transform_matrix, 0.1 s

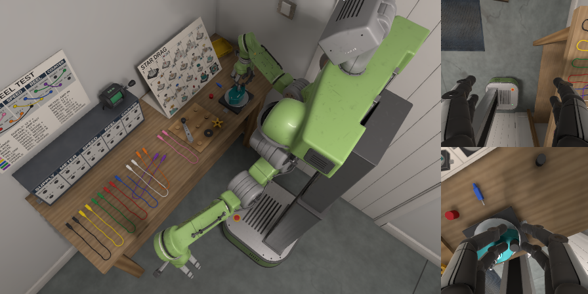R 481 -267 83, 0 0 -100, -42 -91 0, 22, tips 18 -19 146, 18 19 146, -18 20 147, -18 -20 147. L 151 566 190, 1 -1 -100, 100 0 1, 126, tips 18 74 147, 18 -74 147, -18 -74 147, -18 74 147. Base. Camera -26 639 1309, 26 -39 -88, -79 -62 4
right matrix: 0.910 -0.415 0.000 0.481 -0.415 -0.910 -0.003 -0.267 0.001 0.003 -1.000 0.083; gripper: 0.022; thumb: 0.018 -0.019 0.146; index: 0.018 0.019 0.146; middle: -0.018 0.020 0.147; ring: -0.018 -0.020 0.147
left matrix: -0.002 1.000 0.008 0.151 1.000 0.002 -0.006 0.566 -0.006 0.008 -1.000 0.190; gripper: 0.126; thumb: 0.018 0.074 0.147; index: 0.018 -0.074 0.147; middle: -0.018 -0.074 0.147; ring: -0.018 0.074 0.147
base: 0.000 0.000 0.000

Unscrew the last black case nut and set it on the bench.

right matrix: 0.900 -0.435 0.007 0.481 -0.435 -0.900 -0.001 -0.267 0.007 -0.002 -1.000 0.084; gripper: 0.023; thumb: 0.018 -0.020 0.147; ring: -0.018 -0.021 0.147
left matrix: -0.002 1.000 0.008 0.151 1.000 0.002 -0.006 0.567 -0.006 0.008 -1.000 0.190
